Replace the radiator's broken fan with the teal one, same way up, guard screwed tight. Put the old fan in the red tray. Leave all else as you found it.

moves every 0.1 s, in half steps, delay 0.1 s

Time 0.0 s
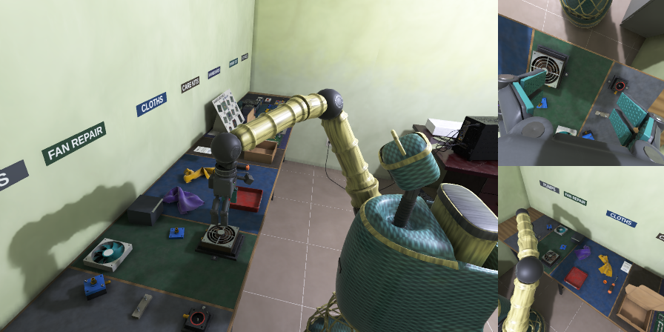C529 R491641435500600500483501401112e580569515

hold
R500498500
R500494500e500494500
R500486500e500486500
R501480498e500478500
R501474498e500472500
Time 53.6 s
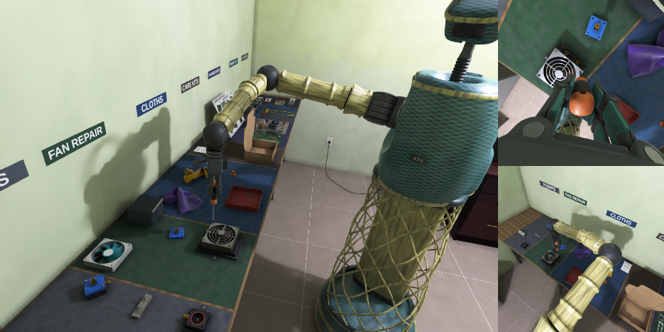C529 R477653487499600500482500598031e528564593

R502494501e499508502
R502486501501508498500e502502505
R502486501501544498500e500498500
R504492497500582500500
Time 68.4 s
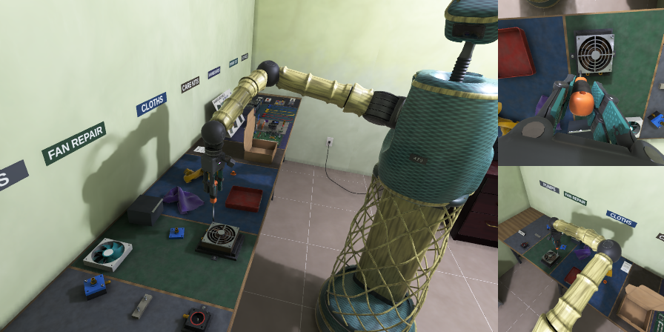C529 R476651486499600500438500422031e528559590

R502498501498602499500e501494498
R503498499500570500500
R503498499500528500500
hold
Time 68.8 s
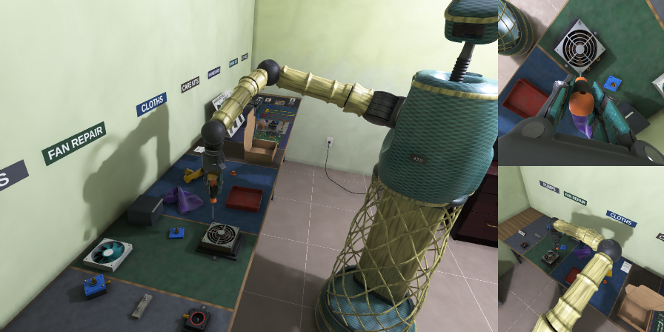C529 R476651486500600500402499479031e528558590

R502498501
hold
hold
R502498501
R502500501500502500500
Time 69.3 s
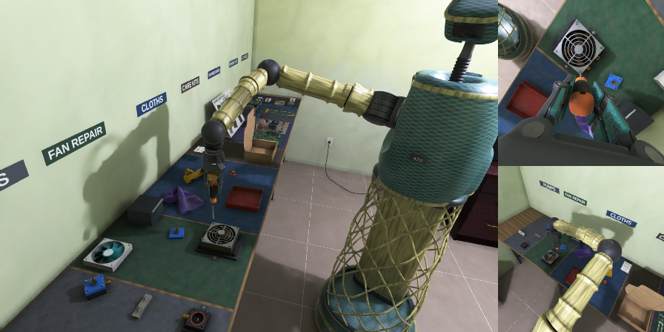C529 R476651487500600499402499481031e528558590

R502508501
R502514501500494500500
R503510499502456501500e498508499
R501504498502418501500e498508499
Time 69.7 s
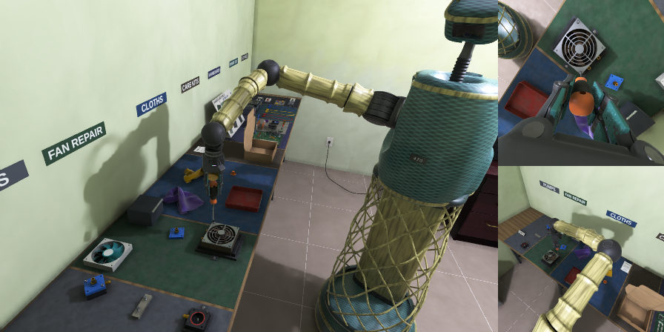C529 R476652487500600500403500476031e528558590

R501504498500398500500
R501504498500394500500e499508502
R501504498500394500500
R501504498500394500500e499510502
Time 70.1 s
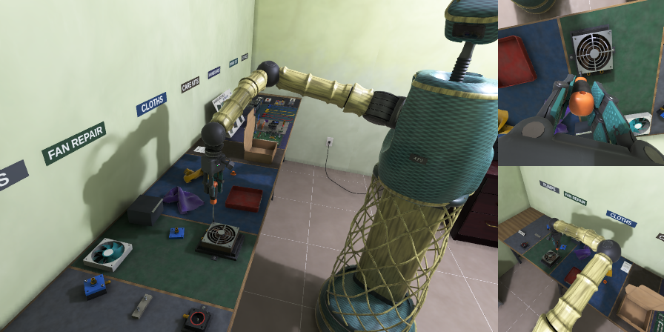C529 R476652486500600500444500417031e528559590

R502504496500394500500
R504504497499394502500e499508502
R504504497499394502500
R503504499500394500500e498514504
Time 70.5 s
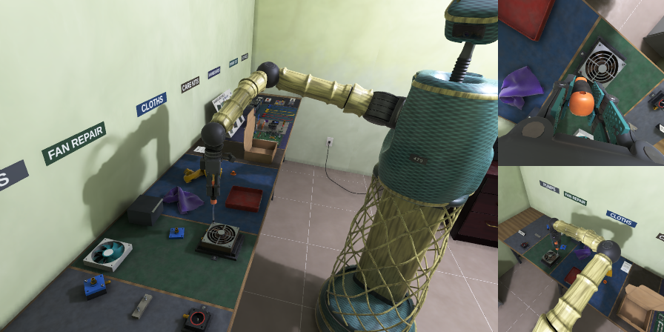C529 R477652486500600500519500402031e528560590

R503504499500394500500
R503504499500394500500
R505504498500394500500e501504503
R505504498500394500500
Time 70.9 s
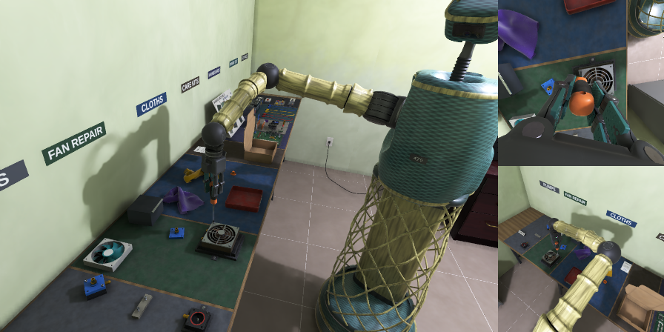C529 R477652486500600500582500443031e528562591

R504504500500394500500e500510504
R502504501500392500500
R502504501500394500500
R502504501500394500500e500508504
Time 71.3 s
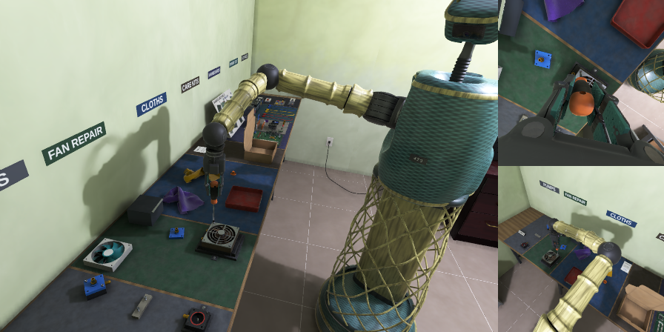C529 R477652486499600500598501518031e528563591

R504504502500394500500
R502504501500394500500
R502504501500394500500e501510507
R502504501500394500500
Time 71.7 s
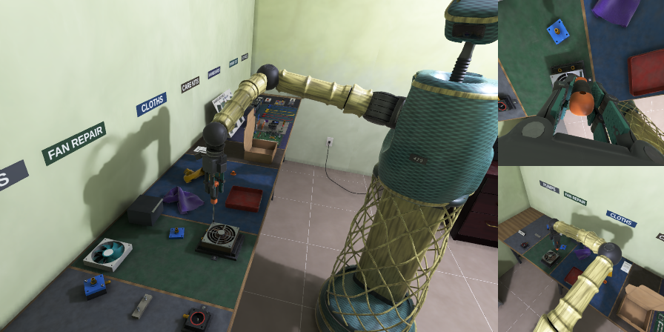C529 R478652487499600500558501581031e528563592

R501504503501394498500
R499504502501396498500e501504503
R500504500500428500500
R502504501500470500500
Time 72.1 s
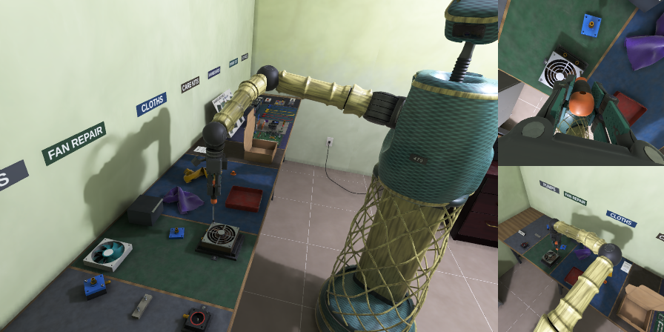C529 R477652487499600500487500599031e528564593

hold
hold
R501496498
R501488498501506498500
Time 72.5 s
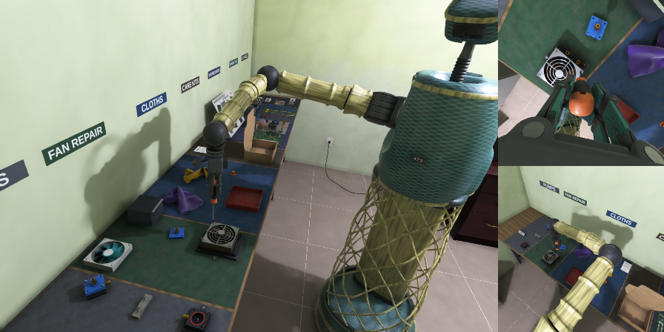C529 R477652487499600499481501598031e528565593

R502486496501542498500
R504492497500582500500e499498497
R504496497500602500500
R503500499500604500500
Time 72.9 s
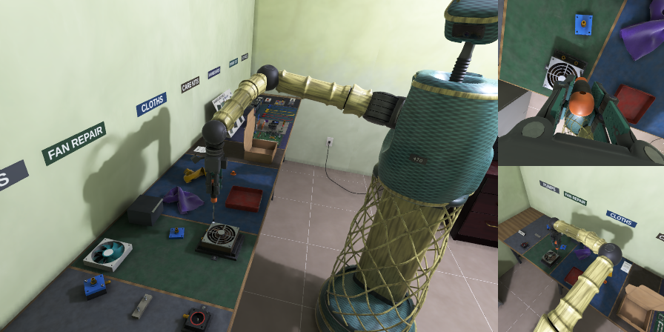C529 R477651487500600500522500598031e528564593

R502498496500604500500e499498497
R502498496500606500500
R501498498500606500500
R501498498500604500500e501494498
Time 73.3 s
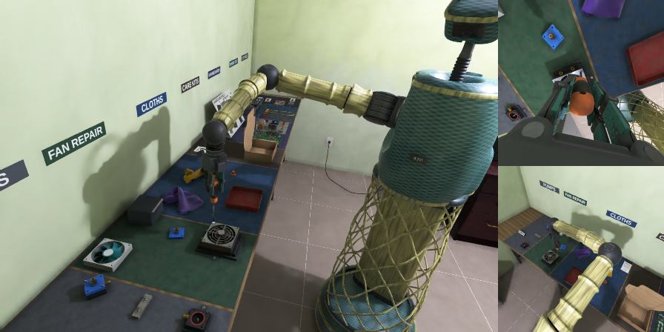C529 R477651486500600500584501554031e528563592

R502498496498604499500
R501498498498606499500e499498497
R499498497500606500500
R501498498500604500500e498498495
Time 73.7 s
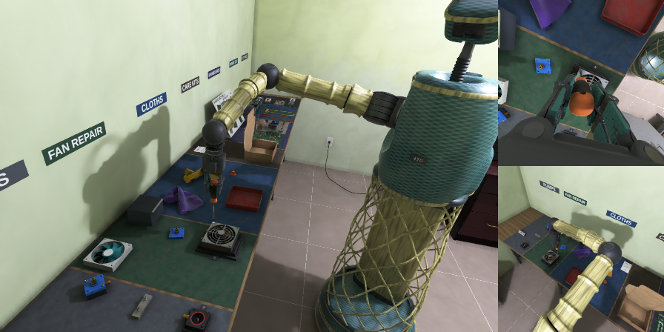C529 R477651486500600500598500480031e528562592

R501496498500604500500
R500498500498606499500
R498498499498604499500e501494498
R500498500500604500500
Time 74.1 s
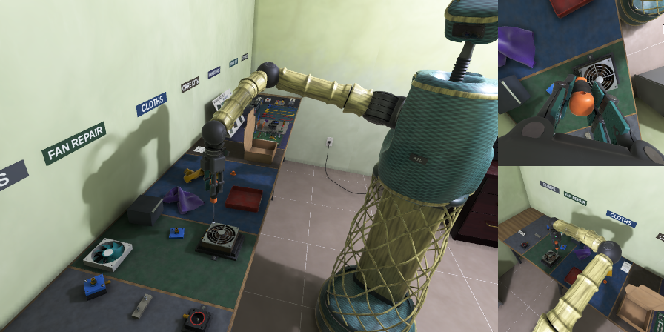C529 R477651486500600499556500417031e528561591

R500498500500604500500e499498497
R500496500500606500500
R501500503498606499500e500498500
R502498501498604499500
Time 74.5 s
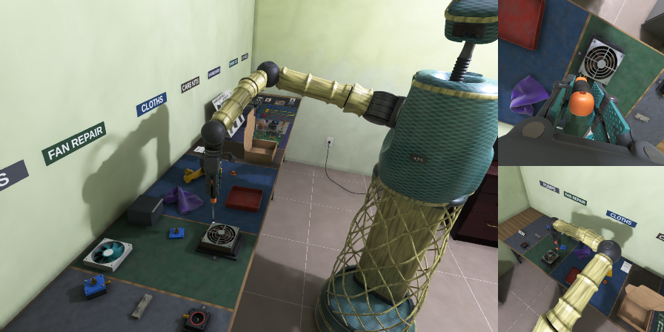C529 R476651486499600500481500402031e528560590

R504500502498604499500e500498500
R502496501500606500500
R502498501500606500500e502494501
R502496501498602499500
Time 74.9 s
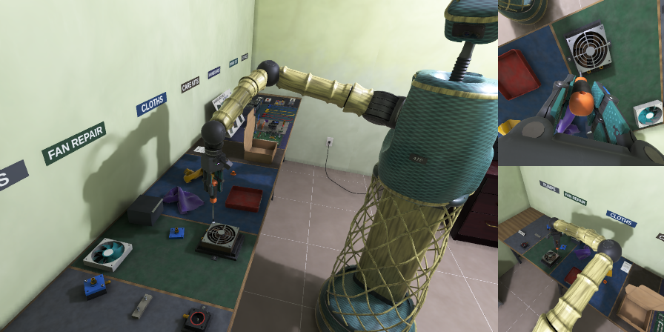C529 R476651487499600500418499443031e528558590

R504498502498570499500
R503498499500528500500
hold
hold
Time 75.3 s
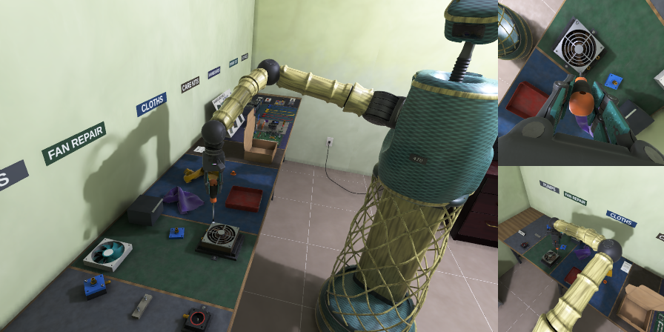C529 R476651487499600499402499481031e528557590

R502506501
R502512501500494500500
R501510498500458500500e496514498
R501504498502418501500e497514501
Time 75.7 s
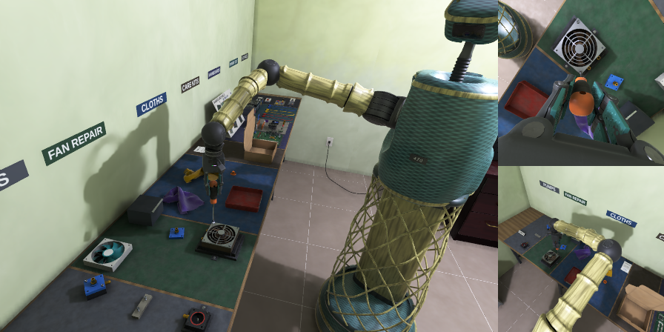C529 R476652487500600500403500476031e528558590

R501502498500398500500
R501502498500394500500
R502502496499394502500e498508499
R502502496501394503500
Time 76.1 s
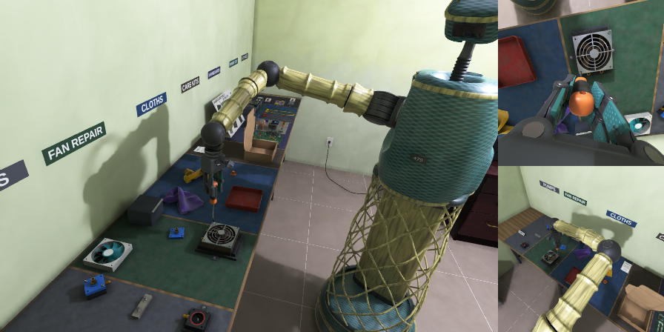C529 R476652486500600500444500417031e528559590

R504502497499392502500e499508502
R504502497500392500500
R503502499500394500500e500510504
R503502499500394500500
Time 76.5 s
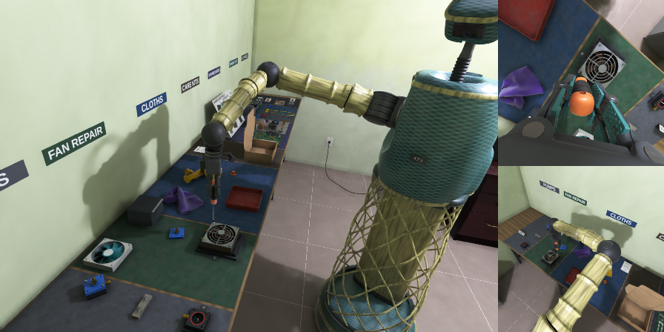C529 R477652486500600500519500402031e528560590

R503502499500394500500e500510504
R504502497500394500500
R504502497500396500500
R505502498499394502500e500506504
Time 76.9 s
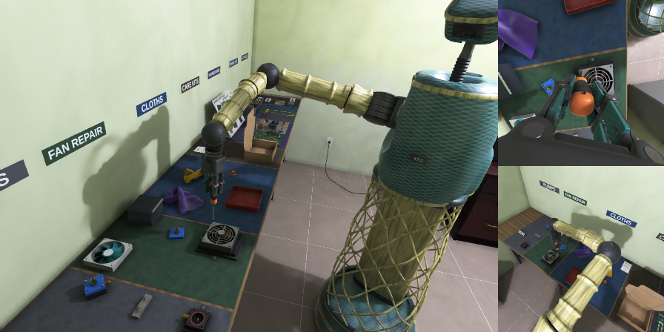C529 R477652486500600500582500443031e528562591

R504502500499392502500
R504502502500394500500e501510507
R502502501500394500500
R502502501500394500500e500510504
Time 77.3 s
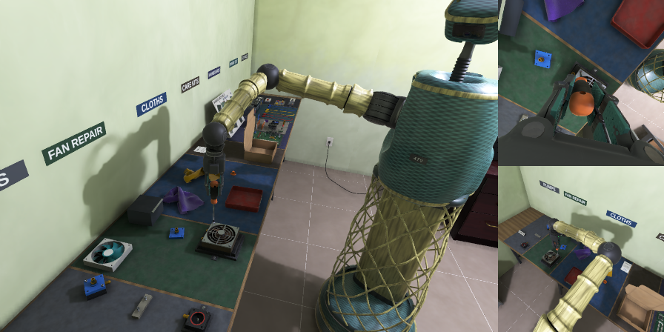C529 R477652486499600500599501517031e528562591

R502502501500394500500
R504502502500394500500
R502502501500394500500e500508504
R502502501500394500500
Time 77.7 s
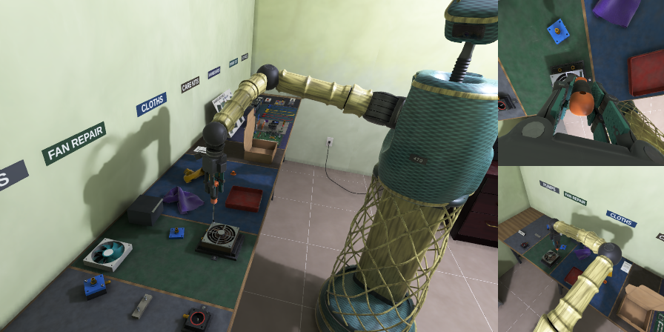C529 R478652487499600500558501582031e528563592

R502502501500394500500
R502502501500398500500e499508502
R500502500500430500500
R500502500501470498500
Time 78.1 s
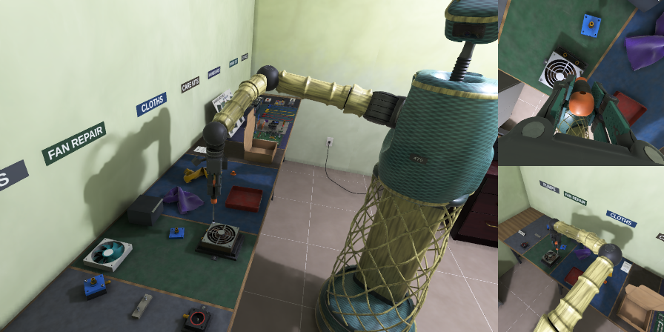C529 R477652487499600500488500599031e528565593

hold
hold
R503494499
R503486499500506500500
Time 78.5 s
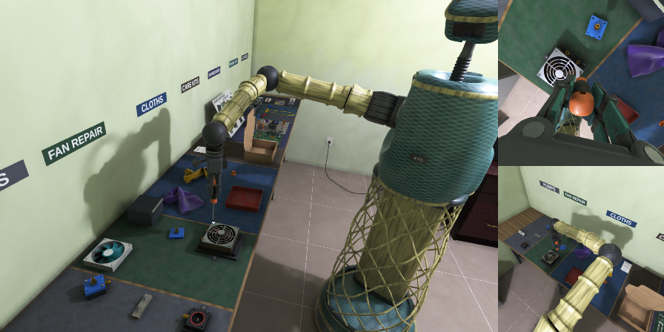C529 R477652487500600500481500598031e528565593

R503486499500542500500
R504492497500582500500
R504496497500602500500e499500497
R504498497500604500500
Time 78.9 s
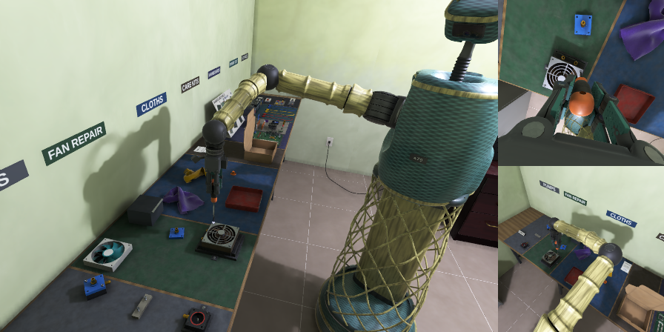C529 R477650487500600500522500598031e528563593

R503500499500604500500
R502496496498604499500e498498495
R502498496498604499500
R502500496500604500500
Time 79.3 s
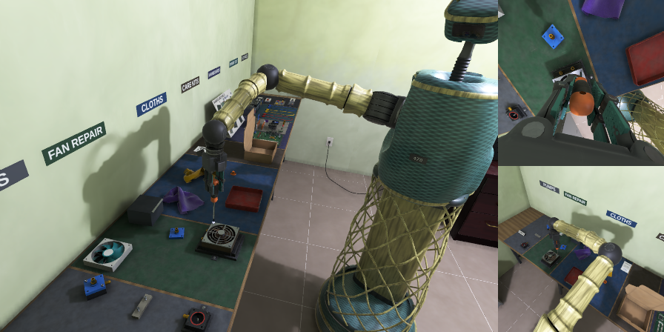C529 R478650486500600500584500554031e528563592

R501498498500604500500e500492496
R499496497500606500500
R499498497500606500500e499500497
R499498497500604500500
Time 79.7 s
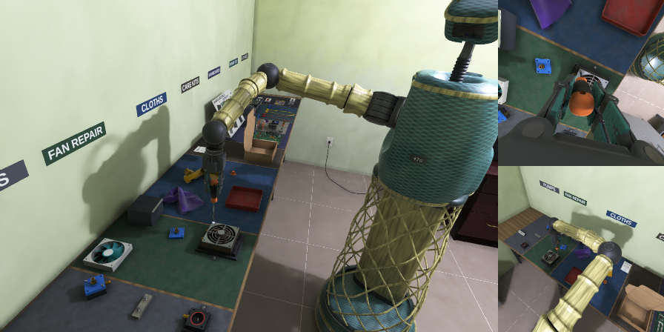C529 R477650486499600500598501480031e528562592

R501500498498604499500
R501496498498606499500e501494498
R500496500500604500500
R500498500500604500500e499498497
